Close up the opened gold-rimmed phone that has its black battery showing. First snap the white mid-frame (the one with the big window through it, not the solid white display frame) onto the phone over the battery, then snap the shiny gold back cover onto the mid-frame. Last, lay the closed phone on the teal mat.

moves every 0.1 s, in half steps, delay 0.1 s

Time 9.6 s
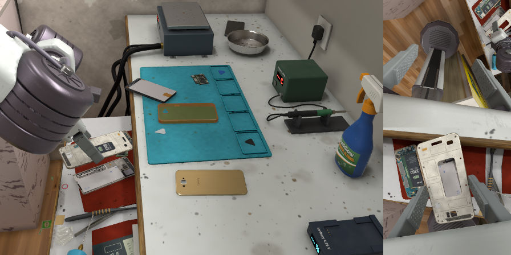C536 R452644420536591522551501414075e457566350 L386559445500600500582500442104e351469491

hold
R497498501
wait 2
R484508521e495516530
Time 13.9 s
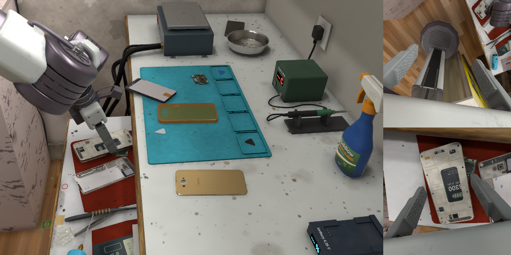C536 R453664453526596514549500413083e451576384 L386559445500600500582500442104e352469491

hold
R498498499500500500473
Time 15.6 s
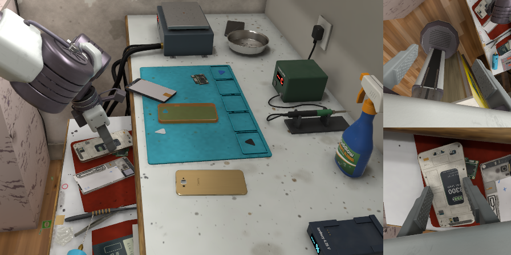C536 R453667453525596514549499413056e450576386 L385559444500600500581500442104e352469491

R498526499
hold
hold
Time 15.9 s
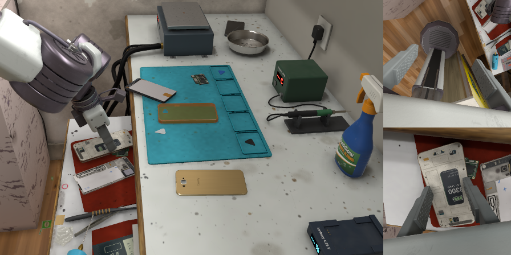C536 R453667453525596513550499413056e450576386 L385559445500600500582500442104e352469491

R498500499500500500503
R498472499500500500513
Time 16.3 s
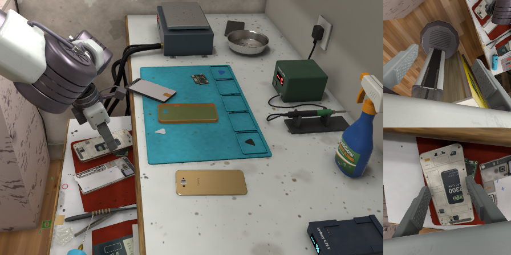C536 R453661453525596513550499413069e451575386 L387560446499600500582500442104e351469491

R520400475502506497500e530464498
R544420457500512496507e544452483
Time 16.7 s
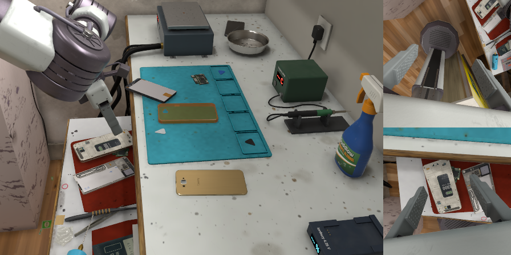C536 R461645446528595513543499410080e460565381 L386559445500600500582500442104e352469490

R586486420502522494503e531458428
R582486422502520494506e522466428
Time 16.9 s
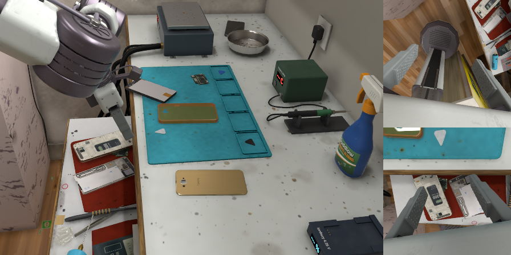C536 R471644437531594511536499407083e463561373 L386559445500600500582500442104e352469491

R583484420503520492500e517466428
R582484422503520492500e515464431
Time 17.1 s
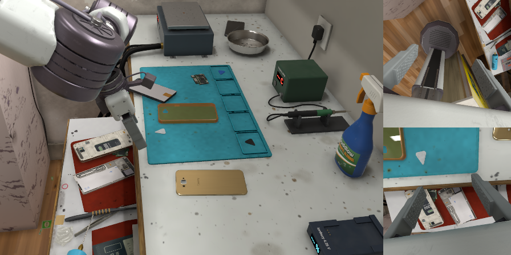C536 R478642431533594510531499405086e465559369 L386559445500600500582500442104e352469491

R583484420503522492500
R584484423503522492505
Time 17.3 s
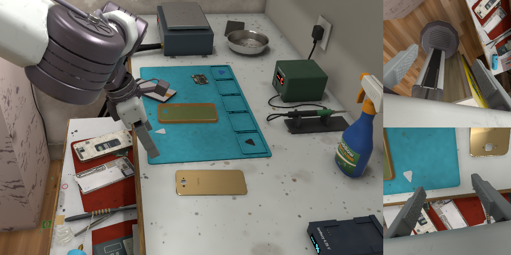C536 R489641421537592507521499402086e467553358 L386559445500600500582500442104e351469491

R579486427502520494500
R570486433503518495500
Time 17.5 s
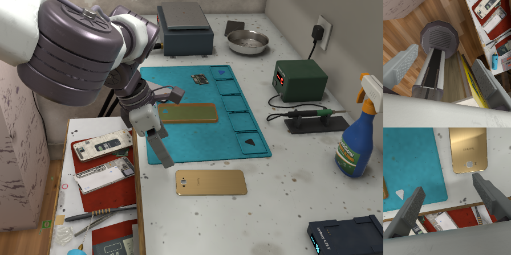C536 R496640415539592505516499401091e467551355 L386559445500600500582500442104e351469491

R553488450503512495500
R534492465500508496500
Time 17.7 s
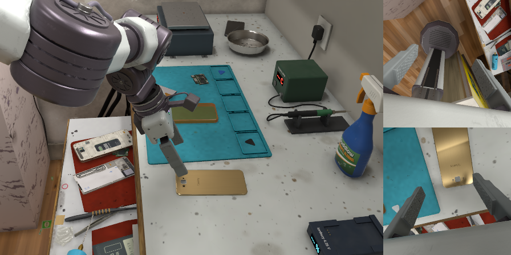C536 R504638407541591504509500400091e467547348 L386559445500600500582500442104e351469491

R515494484
hold
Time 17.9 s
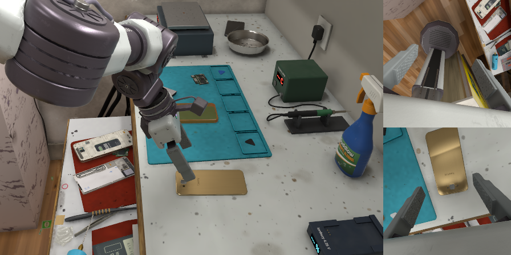C536 R506638405542591503507500400091e467546348 L386559445500600500582500442104e351469491

hold
hold
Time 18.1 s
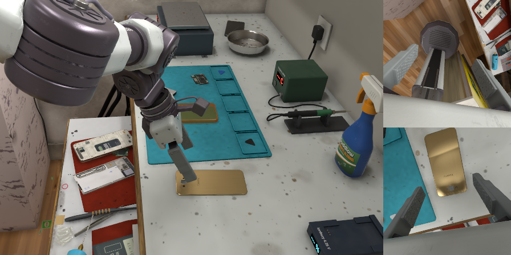C536 R507638405542591503507500400091e467546347 L386559445500600500582500442104e351469491

R514514500
R532530499500502500500
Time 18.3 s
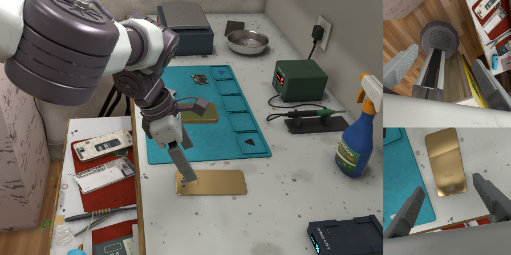C536 R508639406542591503507500400091e467547348 L386559445500600500582500442104e351469491

R540538500
R539538501
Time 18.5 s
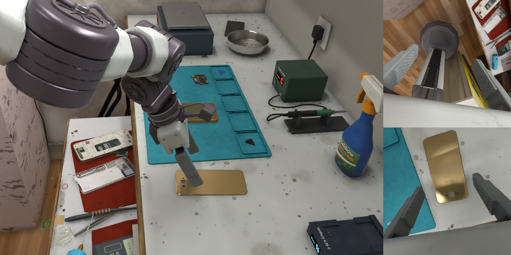C536 R512643405542591503506500400091e467549350 L386559445500600500582500442104e351469491

R531530500
R516522501
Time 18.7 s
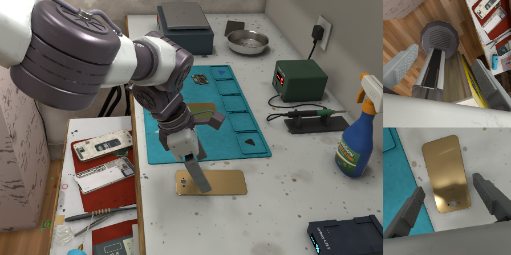C536 R516647406542591502506500400091e467551352 L386559445500600500582500442104e351469491

R506516499501502498500
R500514500
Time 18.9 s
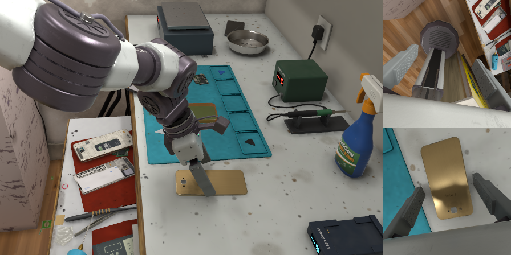C536 R517649406542591502506500400091e466552353 L386559445500600500582500442104e351469491

R498514499
R498512499
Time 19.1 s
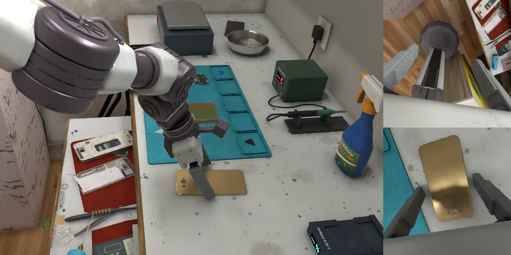C536 R517650406542591502505500400091e466553353 L386559445500600500582500442104e351469491

R497508501
R497506501
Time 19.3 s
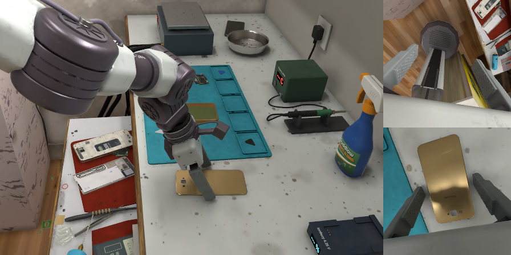C536 R517651405543590502505500400091e466553354 L386559445500600500582500442104e351469491

hold
hold
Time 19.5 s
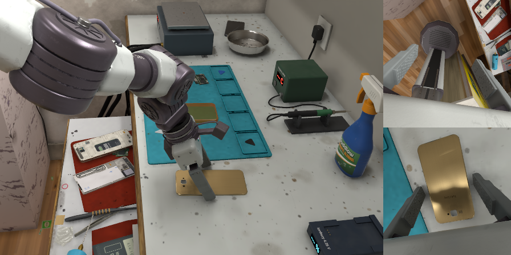C536 R517651405543590502505500400091e466553354 L386559445500600500582500442104e351469491

R497506501500500500490
R497506501500500500490
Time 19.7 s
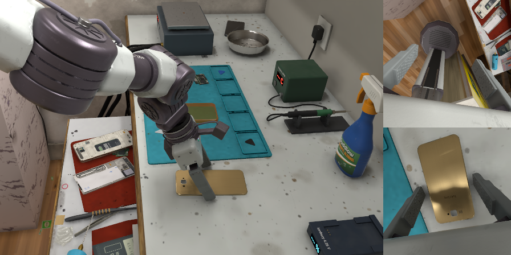C536 R517651405543590502505500400091e466553354 L386559445500600500582500442104e352469491

R497506501500500500490
R498504499500500500490
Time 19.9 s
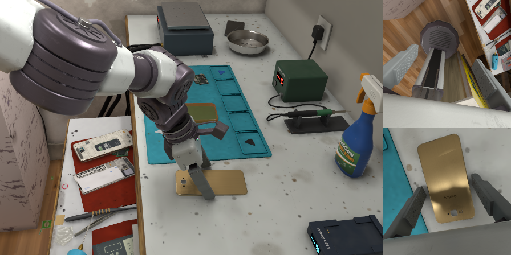C536 R517652406543590502505500400081e466554354 L386559445500600500582500442104e351469491

R498502499500498500490
R498502499500500500496
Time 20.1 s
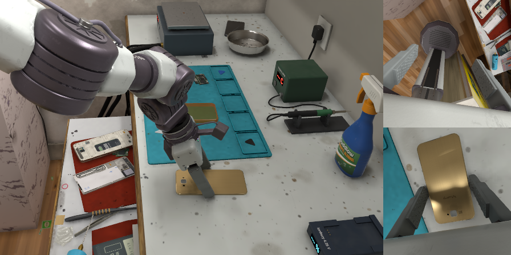C536 R517652406543590503506500400078e466554354 L386559445500600500582500442104e351469491

R496488500500500500500
R490464501500498500495
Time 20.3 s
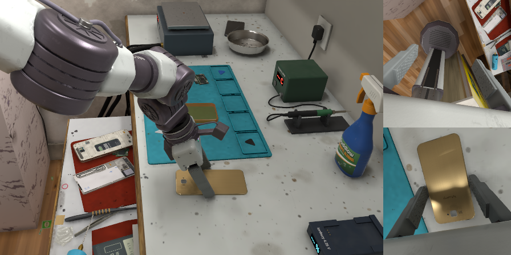C536 R517651406543590502506500400078e466554354 L386559445500600500582500442104e351469491

R469452509500494500500e509472482
R430464517500486500500e505480482
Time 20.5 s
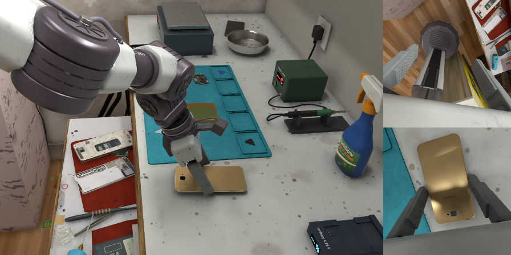C536 R515647406543590503508500400077e467550351 L386559445499600500582500442104e351469491

R400482524500480500500e499494483
R388494528500476500500e495506490
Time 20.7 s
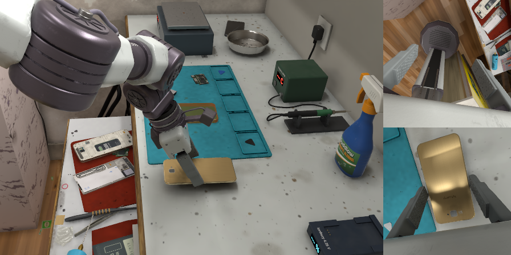C536 R505645409542590506515500401077e467549349 L386559445500600500582500442104e351469491

R385496529500476500500
R384498531500476500500
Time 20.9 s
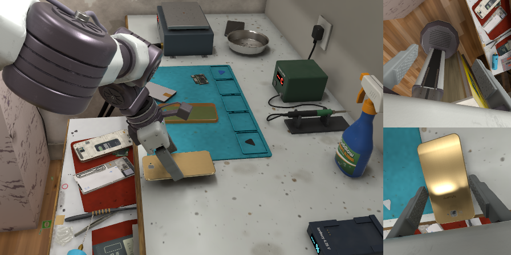C536 R496644411542590509521500402077e466550348 L386559445500600500582500442104e351469491

R384498531500476500500
R385498529500476500500
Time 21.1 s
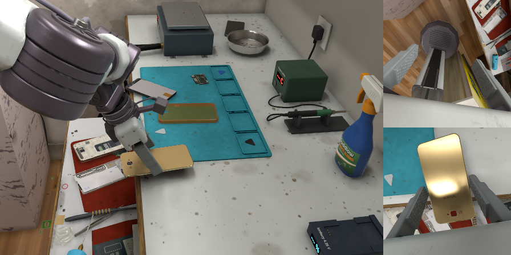C536 R481644415541590514532500405077e465553349 L386559445500600500582500442104e351469491

R386498530500478500500
R393498527500478500500e487532532
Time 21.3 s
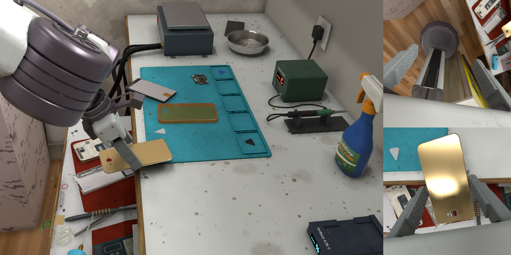C536 R469644418540590517539500408077e463556350 L386559445500600500582500442104e351469491

R410498523500482500500
R433498517500486500500
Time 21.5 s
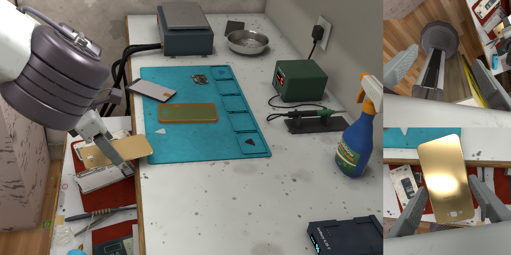C536 R460644421539590520546500411077e462559354 L386559445500600500582500442104e351469491

R459500509499492502500
R481498504
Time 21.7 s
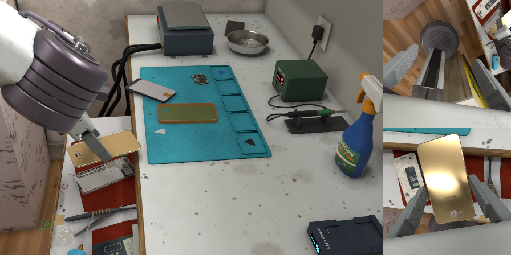C536 R455644422537590521549500413077e461562355 L386559445500600500582500442104e351469491

hold
hold
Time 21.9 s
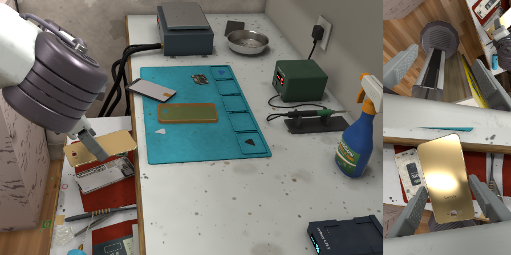C536 R454644422537590521549500413077e461562356 L386559445500600500582500442104e352469491

hold
R478508517
R458520537
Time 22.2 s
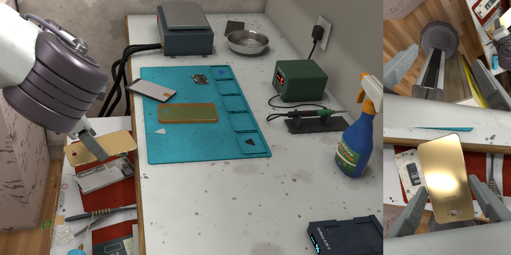C536 R454644422537590521549500413077e461563357 L386559445500600500582500442104e351469491

R447532561499500497500
R452540576
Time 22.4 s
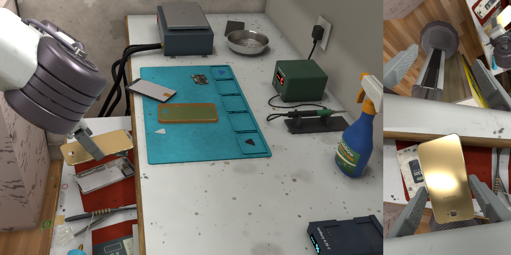C536 R451646425537590521549500413077e459566361 L386559445500600500582500442104e351469491

R462544587499500497500e460550571
R474542586502500497500
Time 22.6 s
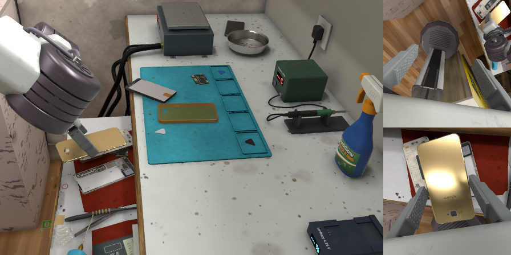C536 R446651433538590521549499413077e455573369 L386559445500600500582500442104e351469491

R491536567502498497500
R505528548
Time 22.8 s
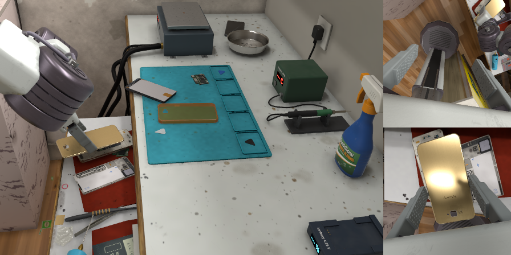C536 R443657444539590521549499413077e450577379 L386559445500600500582500442104e352469491

R519522531
R524520518
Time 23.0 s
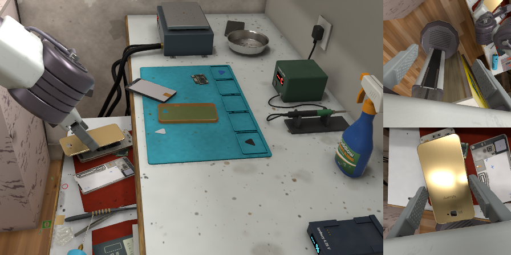C536 R443659448540589521549498413077e451576380 L386559445500600500582500442104e352469491

R528518508
R526514504
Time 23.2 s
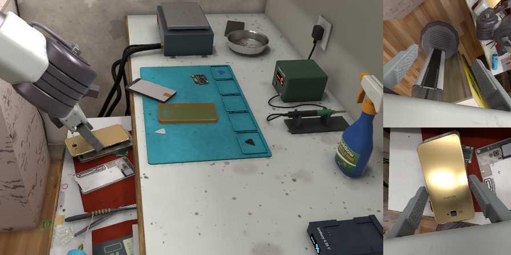C536 R446662450539589521550499413077e452575382 L386559445500600500582500442104e352469491

R513506501
R503500499
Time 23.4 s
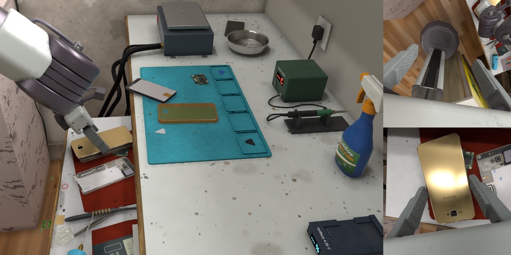C536 R449664451539589521550499413077e453574382 L386559445500600500582500442104e352469491

hold
hold
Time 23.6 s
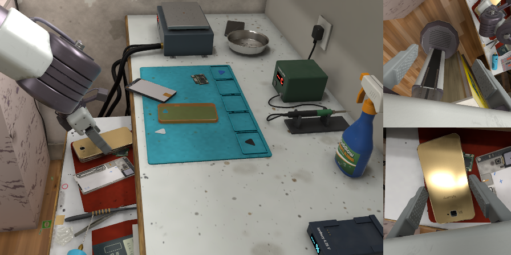C536 R450664451539589522550499413077e453574382 L386559445500600500582500442104e352469491

R497502501
R497506501
R496508500
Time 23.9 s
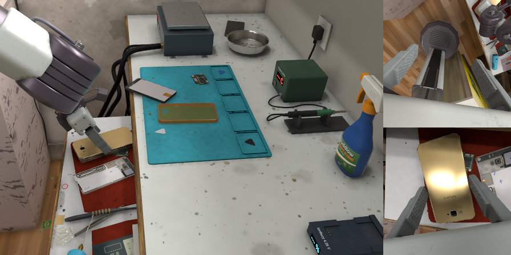C536 R450664451539589522550499413077e453574382 L386559445500600500582500442104e352469491

R497506498
R497504498
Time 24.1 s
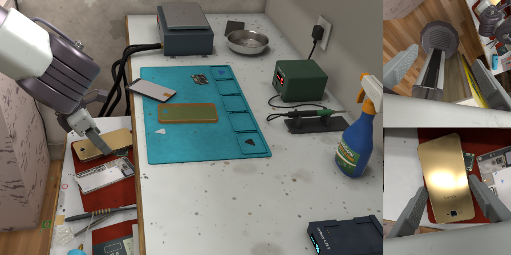C536 R449665451539589521550499413077e453574382 L386559445500600500582500442104e352469491

R498502499500502500500
hold
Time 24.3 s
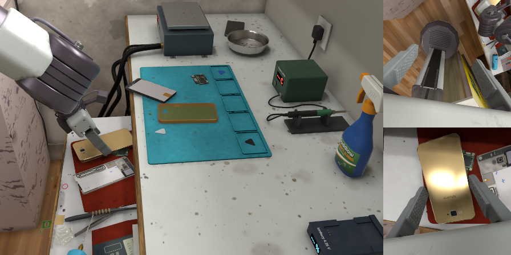C536 R449665451539589522550499413077e452574382 L386559445500600500582500442104e352469491

R498502499500500500500
hold
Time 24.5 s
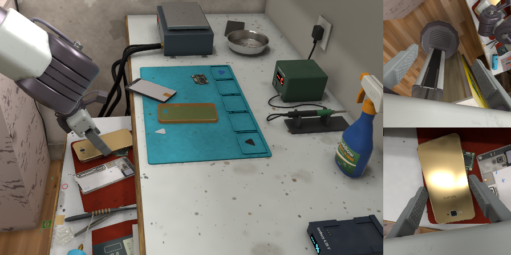C536 R449665451540589521549499413077e452574382 L386559445500600500582500442104e352469491

hold
R498502499500500500510
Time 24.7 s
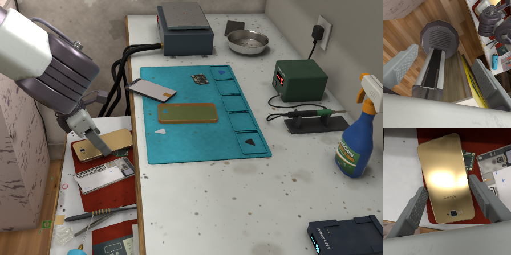C536 R450665451540589522549499413077e452574382 L386559445500600500582500442104e352469491

R498502499500500500508
hold
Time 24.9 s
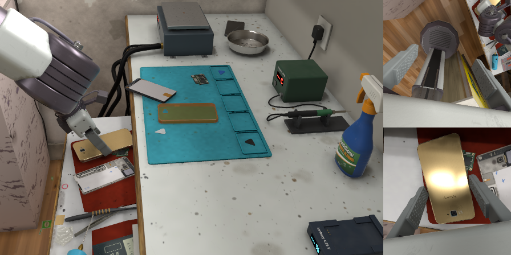C536 R449666451539589522549499413079e452574382 L386559445500600500582500442104e352469491

hold
hold
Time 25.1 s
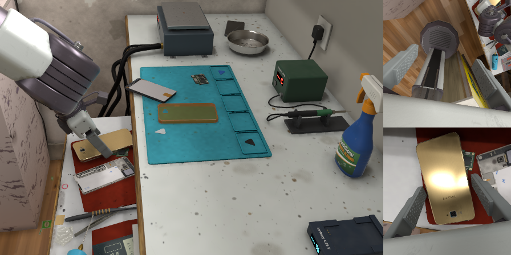C536 R450666451539589522549499413085e452574382 L386559445500600500582500442104e352469491

R497486501
R499476502e504496505
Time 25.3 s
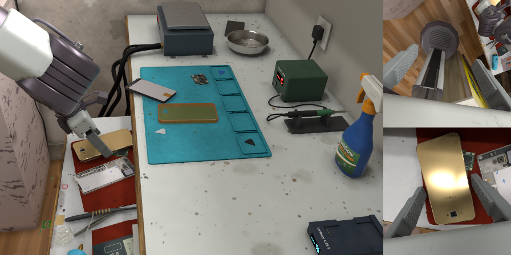C536 R450666451539589522549499413085e453574382 L386559445500600500582500442104e352469491

R505482503495500508500e502496511
R512494507489500517500
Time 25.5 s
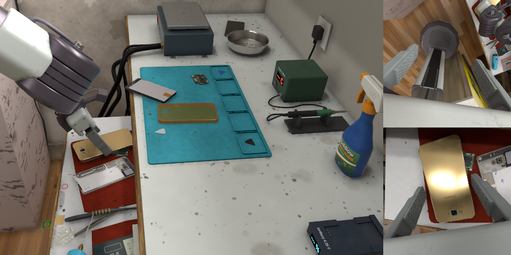C536 R450663451539590521549499413085e453573383 L386559445500600500582500442104e352469491

R514502509486500522500
R512502507487500520500
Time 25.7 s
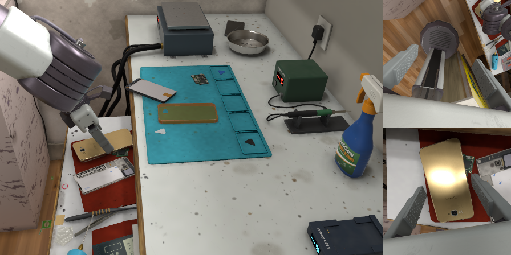C536 R451663452532593518550499413085e453573385 L386559445500600500582500442104e352469491

R507500504493500512500
hold
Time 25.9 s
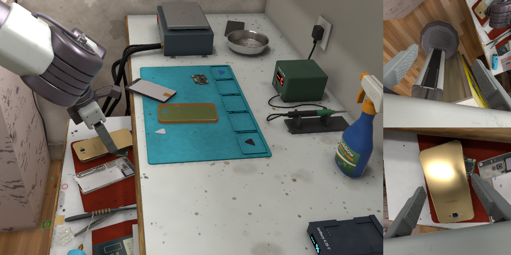C536 R453664453526596513550499413085e453572387 L386559445500600500582500442104e352469491

hold
R498498499500500500471
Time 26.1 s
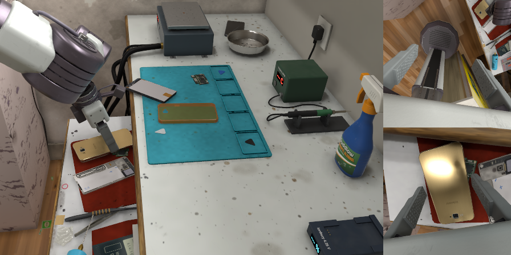C536 R453664453525596513550499413085e453572387 L386559445500600500582500442104e352469491

hold
hold
